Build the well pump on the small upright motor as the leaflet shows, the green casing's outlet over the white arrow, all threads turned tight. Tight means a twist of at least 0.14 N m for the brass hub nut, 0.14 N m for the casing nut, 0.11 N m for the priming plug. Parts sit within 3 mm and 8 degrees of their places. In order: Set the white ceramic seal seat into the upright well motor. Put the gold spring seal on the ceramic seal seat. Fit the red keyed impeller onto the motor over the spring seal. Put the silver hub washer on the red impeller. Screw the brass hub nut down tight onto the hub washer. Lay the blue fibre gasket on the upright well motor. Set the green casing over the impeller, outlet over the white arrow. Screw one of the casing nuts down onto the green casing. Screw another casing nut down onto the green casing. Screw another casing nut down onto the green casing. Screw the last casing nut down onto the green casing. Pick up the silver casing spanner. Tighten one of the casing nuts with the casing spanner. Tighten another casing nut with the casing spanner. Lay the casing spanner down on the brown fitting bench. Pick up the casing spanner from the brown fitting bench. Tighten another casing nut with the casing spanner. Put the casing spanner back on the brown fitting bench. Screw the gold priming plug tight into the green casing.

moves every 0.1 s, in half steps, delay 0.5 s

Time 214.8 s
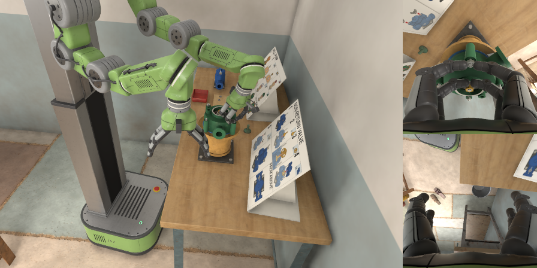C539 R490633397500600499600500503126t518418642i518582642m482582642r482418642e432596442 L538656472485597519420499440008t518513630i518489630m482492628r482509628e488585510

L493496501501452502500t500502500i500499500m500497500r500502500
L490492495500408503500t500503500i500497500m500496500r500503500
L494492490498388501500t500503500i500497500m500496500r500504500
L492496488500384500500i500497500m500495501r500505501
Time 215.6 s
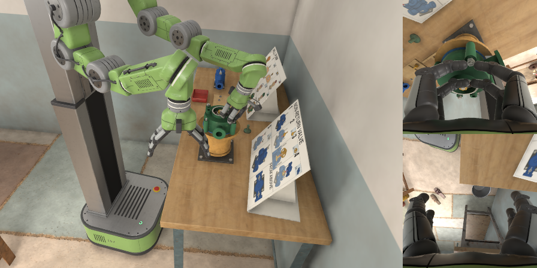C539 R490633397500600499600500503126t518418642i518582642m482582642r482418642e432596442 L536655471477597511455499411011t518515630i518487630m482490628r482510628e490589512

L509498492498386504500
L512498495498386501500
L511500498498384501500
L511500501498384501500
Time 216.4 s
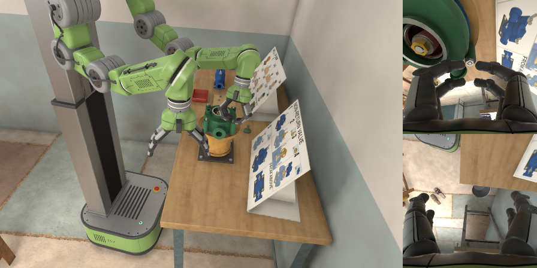C539 R490633397500600499600500503126t518418642i518582642m482582642r482418642e432596442 L539655464492596474596500471015t518516630i518484631m482485630r482515630e480610524

L508500512500384500500
L505498514500386500500
L502498517500386500500
L497500518500386500500
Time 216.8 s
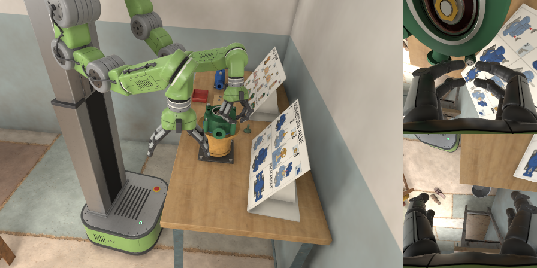C539 R490633397500600499600500503126t518418642i518582642m482582642r482418642e432596442 L543654465515596477583500555015t518516630i518484631m482485630r482515630e474616524

L495498515500384500500
L492502515501384502500t501497501i500503500m500502501r500498501
L489504512501384502500t501495501i500505500m500505501r500496501
L488504511500394500500t500495500i500505500m500505500r500495500
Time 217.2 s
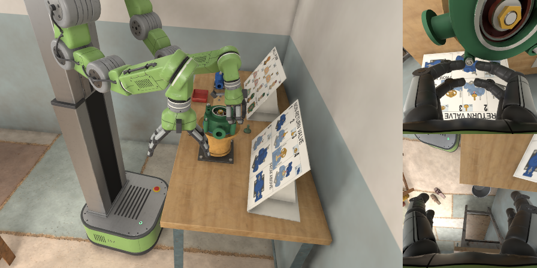C539 R490633397500600499600500503126t518418642i518582642m482582642r482418642e432596442 L545655468527596496512501599015t518516630i518484631m482485630r482515630e473615520

L491502508502434499500t500500499i500501499m500501499r500499499
L497502505500486500500t500498498i500505497m500504497r500496497
L503502500500546500500i500504497
L506500498499592498500t500497499i500505498m500504498r500496498
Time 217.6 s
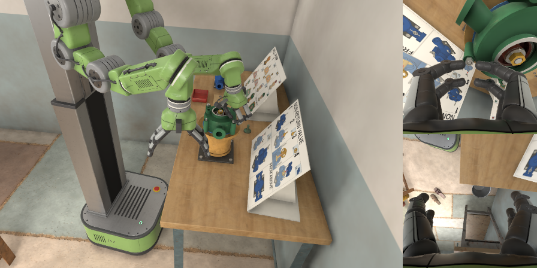C539 R490633397500600499600500503126t518418642i518582642m482582642r482418642e432596442 L544655472520596518431500572013t518515631i518486631m482485631r482515631e478608513

L505500493499612498500
L505502490502618499500r500499500
L502502490502620499500
L499502490499618498500
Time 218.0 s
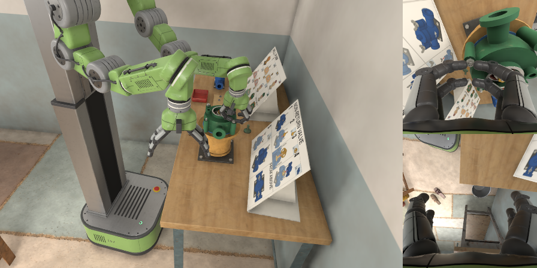C539 R490633397500600499600500503126t518418642i518582642m482582642r482418642e432596442 L543656473513596524411500546008t519513630i518488630m482490629r482511629e479607512

L496502490499618498500
L494502490500616497500
L491502492499618498500
L489502494499618498500
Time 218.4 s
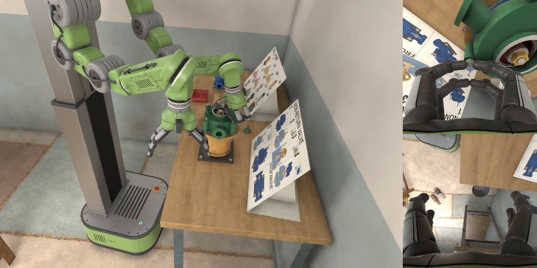C539 R490633397500600499600500503126t518418642i518582642m482582642r482418642e432596442 L545656470527596507473500596008t519512630i518488630m482493628r482508628e473614518

L486502496499618498500
L486502499499618498500
L484504503499618498500
L484502506499618498500
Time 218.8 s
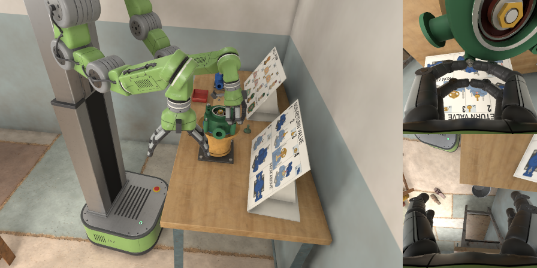C539 R490633397500600499600500503126t518418642i518582642m482582642r482418642e432596442 L544656466523596484556501583007t519512630i518488630m482493628r482508628e473616524

L485502508499616498500
L486502512499616498500
L488502513499616498500
L489502515500616500500
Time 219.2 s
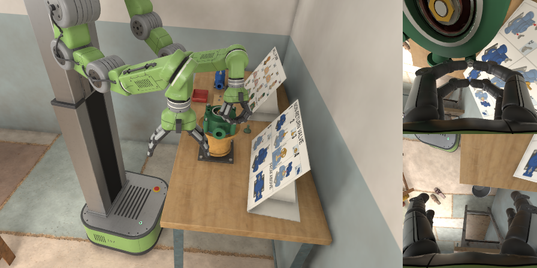C539 R490633397500600499600500503126t518418642i518582642m482582642r482418642e432596442 L541656464502596472600500509007t519512630i518488630m482493628r482508628e478612525

L493504517500618500500
L495502518497618500500
L497502518499616498500
L500502518500616500500
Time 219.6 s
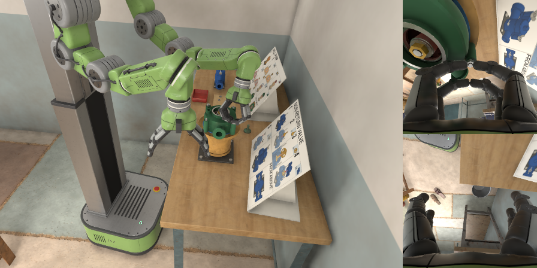C539 R490633397500600499600500503126t518418642i518582642m482582642r482418642e432596442 L537656465480596480571500430007t519512630i518489630m482493628r482508628e486602520

L505502517500616500500
L505502514500608500500e490480479
L502502511500568500500e488498489
L498502507500524500500
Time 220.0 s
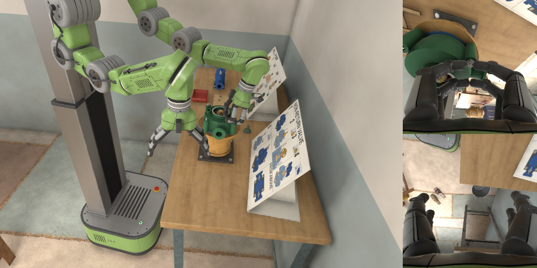C539 R490633397500600499600500503126t518418642i518582642m482582642r482418642e432596442 L536656469472596501492499400008t519512630i518489630m482493628r482508628e491590513

Lt500497499i500506497m500502499r500498499
L497502505
Li500505498m500501499r500499499
Lt500499500i500502500m500499500r500501500
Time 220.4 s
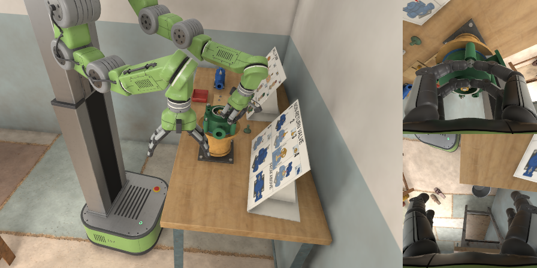C539 R490633397500600499600500503126t518418642i518582642m482582642r482418642e432596442 L538656472482596521423499437008t519512630i518488630m482493628r482508628e490584508

L495498504500492500500t500501500i500499500
L493496501500450500500t500502500m500498500r500502500
L490492495500408500500t500503500i500497500m500497500r500503500
L492490491500388500500t500503500i500497500m500496501r500504501
L494496490500384503500m500494501r500505501
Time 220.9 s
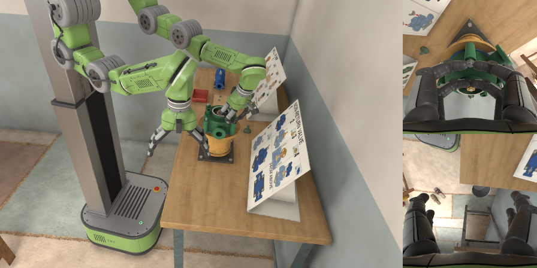C539 R490633397500600499600500503126t518418642i518582642m482582642r482418642e432596442 L538656472483596522420499441007t519512630i518488630m482493628r482507628e490585508

L496498490500386503500m500495502r500505502
L498498489498386501500t500500501i500499501m500496502
L502498490498386501500
L505498490500386503500r500501501
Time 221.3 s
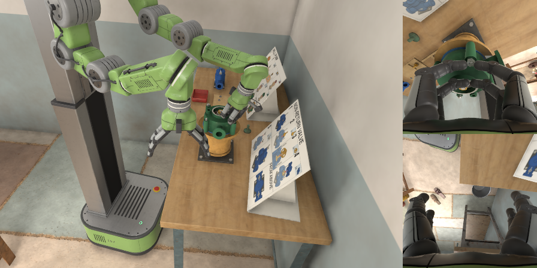C539 R490633397500600499600500503126t518418642i518582642m482582642r482418642e432596442 L537655471475596512455500411012t519515630i518487630m482491628r482510628e491588512

L508498493500384503500
L509500495498384501500
L511500498498386501500m500499500
L511500501498386501500
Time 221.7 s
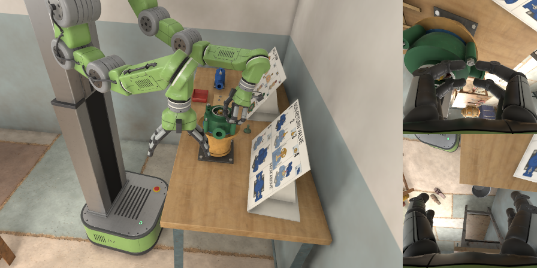C539 R490633397500600499600500503126t518418642i518582642m482582642r482418642e432596442 L536655467474596488540499408015t519516630i518485630m482485630r482515630e488601519

L513500502498384501500
L512498505498384501500
L509498508500386500500
L508500512500384500500
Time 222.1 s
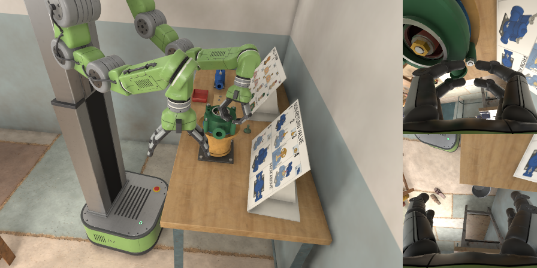C539 R490633397500600499600500503126t518418642i518582642m482582642r482418642e432596442 L539655465492595471596500471015t519516631i518484631m482485630r482516630e480612525

L506498513500384500500
L505498514498384501500
L502498514500386500500
L498500515500384500500
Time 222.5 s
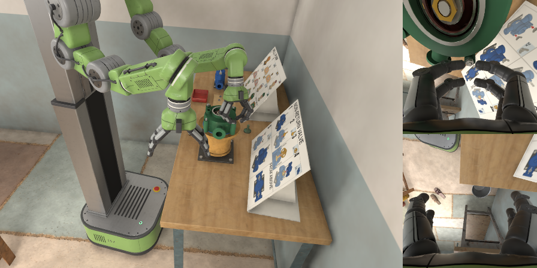C539 R490633397500600499600500503126t518418642i518582642m482582642r482418642e432596442 L543655465516595474584501555015t519516631i518484631m482484630r482516630e473617525

L495500515500386500500
L492500515500386500500t500497500i500503500m500503500r500497500
L489504512501384502500t500495500i500505500m500505500r500495500
L489506512501392502500t500495500i500505500r500495500
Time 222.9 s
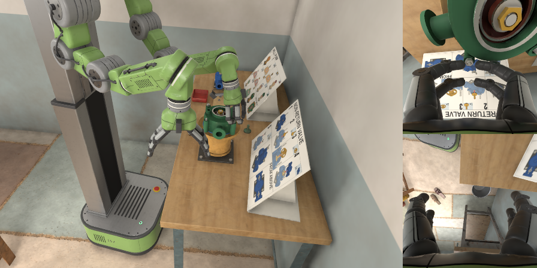C539 R490633397500600499600500503126t518418642i518582642m482582642r482418642e432596442 L545655468530595495511501599015t519516631i518484631m482484630r482516630e472616520

L492502509500434500500t500499500i500501500m500502500r500499500
L497502505500486500500t500498497i500505497m500504497r500496497
L503502500500546500500
L506502498499592498500t500497498i500506498m500504498r500496498
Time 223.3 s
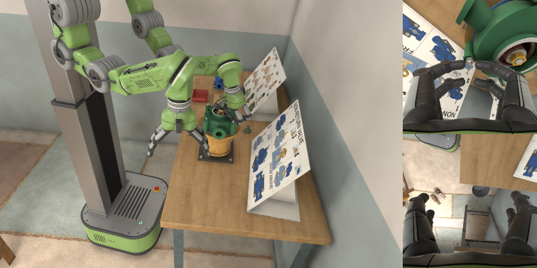C539 R490633397500600499600500503126t518418642i518582642m482582642r482418642e432596442 L544655472522595520431501573012t519514631i518486631m482485630r482514631e477608512

L505502493499612498500i500505498
L503502492502618499500i500506498r500498500
L502502490502620499500t500496499m500501500
L499502490499618498500i500507497m500502500
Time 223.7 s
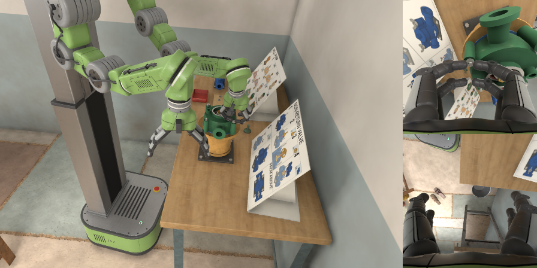C539 R490633397500600499600500503126t518418642i518582642m482582642r482418642e432596442 L543656473514595527411500546008t519513630i518488630m482490629r482510629e479607511

L496502490499618498500
L494504490499618498500m500501499r500499499
L491504492499618498500
L488504495499618498500
